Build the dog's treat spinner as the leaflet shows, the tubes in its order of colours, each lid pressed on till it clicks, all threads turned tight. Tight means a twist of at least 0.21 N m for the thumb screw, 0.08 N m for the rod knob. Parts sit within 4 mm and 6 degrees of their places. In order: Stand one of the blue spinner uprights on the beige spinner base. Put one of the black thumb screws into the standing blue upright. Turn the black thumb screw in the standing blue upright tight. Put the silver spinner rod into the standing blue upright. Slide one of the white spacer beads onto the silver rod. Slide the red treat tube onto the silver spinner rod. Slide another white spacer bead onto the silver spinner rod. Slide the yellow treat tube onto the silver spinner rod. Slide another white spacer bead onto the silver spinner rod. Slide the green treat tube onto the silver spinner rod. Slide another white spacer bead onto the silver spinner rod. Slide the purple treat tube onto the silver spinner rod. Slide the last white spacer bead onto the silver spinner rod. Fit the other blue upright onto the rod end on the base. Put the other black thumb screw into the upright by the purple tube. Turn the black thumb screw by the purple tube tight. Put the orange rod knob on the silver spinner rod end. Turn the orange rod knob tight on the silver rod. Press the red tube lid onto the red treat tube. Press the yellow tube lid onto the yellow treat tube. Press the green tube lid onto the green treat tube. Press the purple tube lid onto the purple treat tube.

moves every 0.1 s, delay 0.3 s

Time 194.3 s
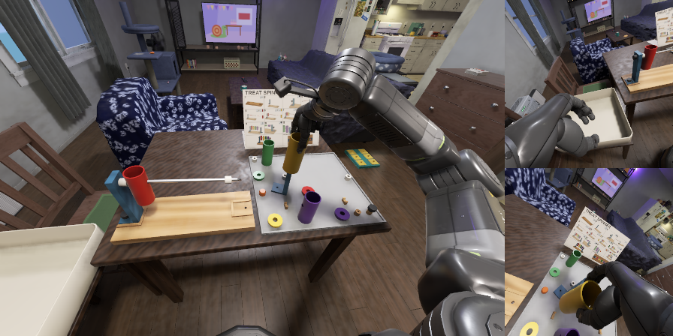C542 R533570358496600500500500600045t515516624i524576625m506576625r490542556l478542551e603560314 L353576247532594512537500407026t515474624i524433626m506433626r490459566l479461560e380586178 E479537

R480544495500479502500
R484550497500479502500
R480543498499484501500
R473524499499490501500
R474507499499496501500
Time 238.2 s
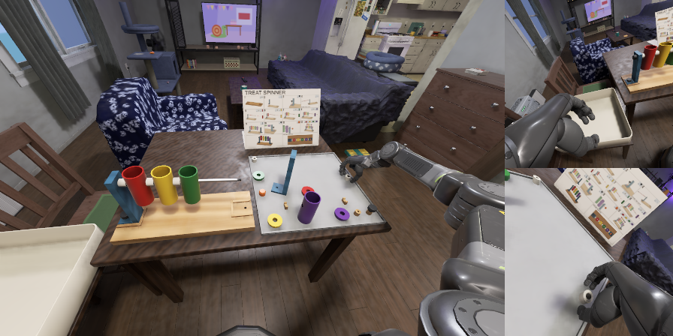C542 R613638396500600499462501593038t515520624i523573625m506573625r490540566l479539560e614568302 L353575247532594512537500407026t515474624i524433626m506433626r490459566l479461560e379586178 E479537

Rt500511500i500488500m500488500
Rt500511500i500488500m500488500
Rt500509500i500494500m500495500
Rt500501499i500499499m500499499
Rt501507497i499498498m500497497r500500498l500500498
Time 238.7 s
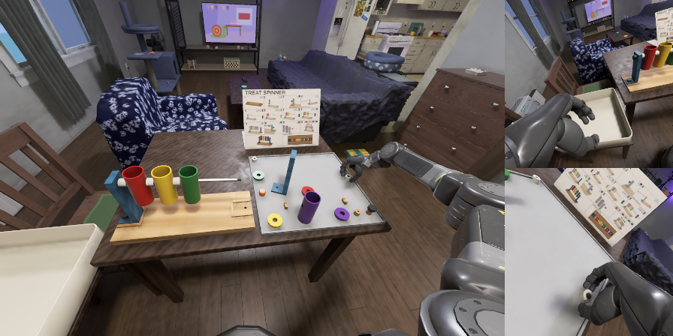C542 R613638396500600500462500593024t515527624i523565626m506566625r490540566l479539560e614568302 L353575247532594513537500407026t515474624i524433626m506433626r490459566l479461560e379586178 E479537

Rt501512496i499495498m499493497r500500497l501500497
Rt501509497i500497499m499495498
Rt500508498r500500497l501501497
Rr500500497
Ri499497499l500500498
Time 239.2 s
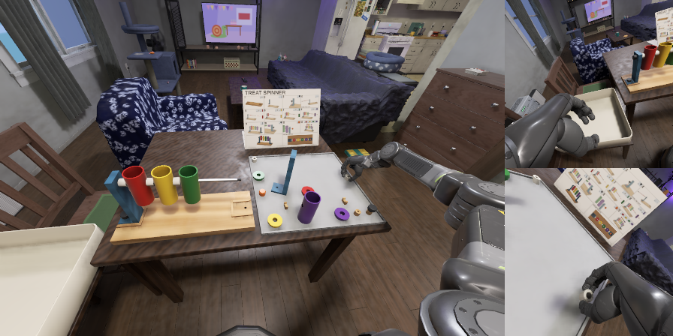C542 R613638396500600500462500593017t515530624i523561625m506563625r490540564l479539558e614568302 L353575247532594512537500407026t515474624i524433626m506433626r490459566l479461560e379586178 E479537

Rr500500497l500500498
hold
R497493499500500501500r500501497l500501498
R492481497498502502500
R483469492495504505500
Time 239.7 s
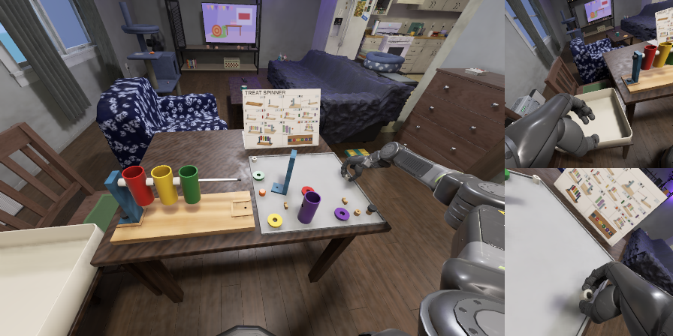C542 R613638396500600500462500593017t516530624i524561625m506563625r490540560l479540554e614568302 L353575247532594512537500407026t515474624i524433626m506433626r490459566l479461560e379586178 E479537

R469463487492507508500r499501499l500501499
R460462483489508511500
R456463483488509512500t499510498i499496499m500494498r500501499l500501499
R455464483487510513500t499511497i499495499m500494497r500501499
R455465482487510513500t500512496m500493497
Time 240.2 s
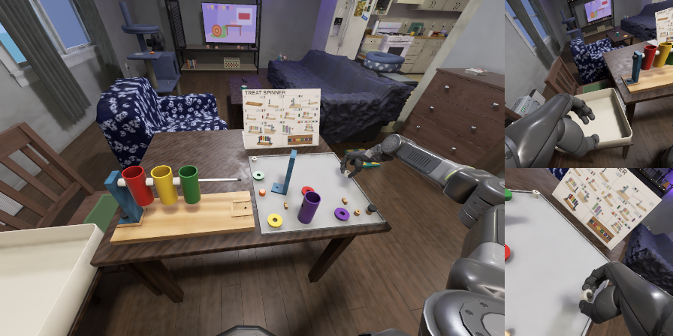C542 R606628393494600494467504594017t516530624i523561625m506563625r490541557l479541552e618563298 L353575247532594512537500407026t515474624i524433626m506433626r490459566l479461560e379586178 E479537

R455464482487510513500r500501499
R456464482487510513500
R455465482487510513500t500511497
R455465482487510513500
R455465482487509512500t500510498m500494498
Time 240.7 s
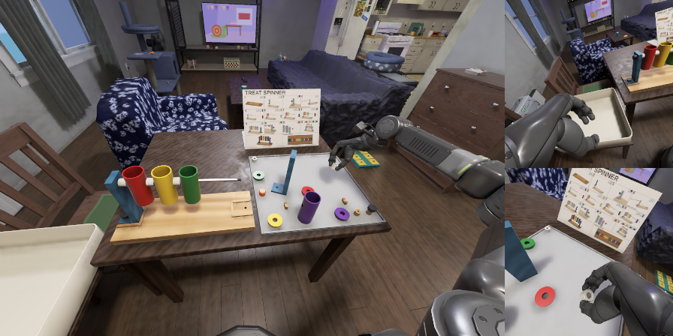C542 R583610384471593477481518596016t515530624i523561625m506563625r490543556l478542551e620559296 L353575247532594512537500407026t515474624i524433626m506433626r490459566l479461560e380586178 E479537

R455465482487509512500t500511497m500493497
R455466481487509513500t500507498i500498499m501495498e497495505
R456466481487510513500t500508498i500497499e497493505
R455465481487510513500
R455466481488510512500t500508498i499498499
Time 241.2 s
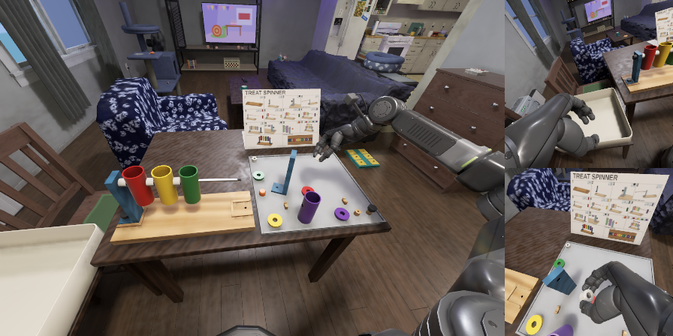C542 R560592374448578466491535593016t515530624i523560625m506563625r490543556l478542551e619557297 L353575247532594512537500407026t515474624i524433626m506433626r490459566l479461560e380586178 E479537

R455466481488510512500
R456466481487510513500
R456468482487509513500
R458474482487510513500
R463486484487510513500
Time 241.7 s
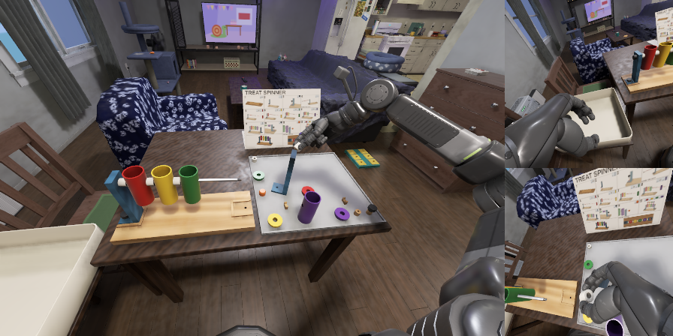C542 R537575364427557462497553585017t515530624i523561625m507563625r490543556l478542551e618555299 L353575247532594512537500407026t515474624i524433626m506433626r490459566l479461560e380586178 E479537

R471501486487510514500
R480521490486510514500
R488539494486511513500
R494553497487511513500
R499560498488510513500t501510497i500497499m499494498
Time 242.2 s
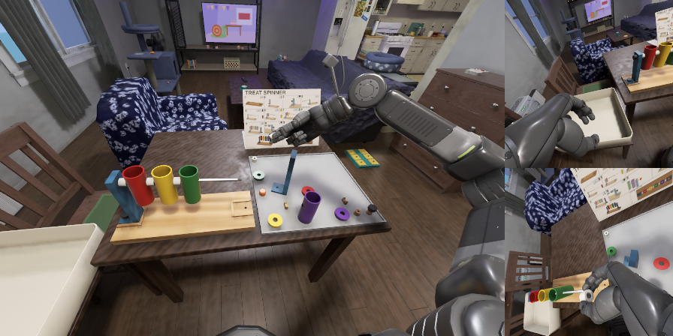C542 R517564356411531466497569572017t515530624i523561625m507563625r490543556l478542551e616555302 L353576247532594513537500407026t515474624i524433626m506433626r490459566l479461560e380586178 E479537

R498563498488510513500t501512497i500496499m499493497e505511492
R493563497487510512500e499514499
R484550497490508510500t501513497i499495499m500492497e493516507
R474528495494505507500t501510497i499496499m500493497
R475508496t501512497i499495499m500492497
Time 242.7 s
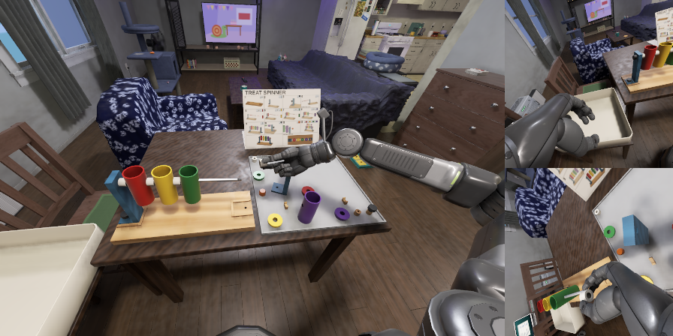C542 R513588354402504479491582556017t515530624i524561625m506563625r490543556l478542551e619561297 L353575247532594513537500407026t515474624i524433626m506433626r490459566l479461560e380586178 E479537

R485499498499500501500t500510497i499496499m500493498
Rt500508498i500497499m500494498
R501499500500500500500
hold
R501500500i499497499
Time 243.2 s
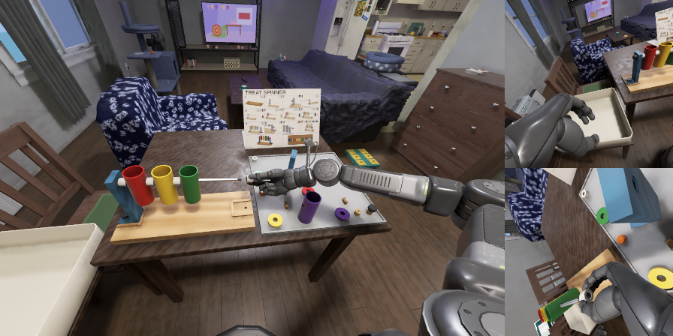C542 R503601353401491486486586549016t515530624i523561625m507563625r490543556l478542551e616566301 L353575247532594512537500407026t515474624i524433626m506433626r490459566l479461560e380586178 E479537

hold
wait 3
R501500501
hold
hold
R501500500
